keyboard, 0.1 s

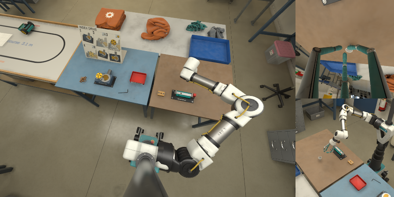R 389 815 538, 37 88 30, -60 -2 80, 20, tips 0 -16 200, 14 8 200, -14 8 199. Base. Camera 1784, 0 93 36, 100 0 0

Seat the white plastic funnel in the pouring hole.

> f1 w5 k2 q3 l1
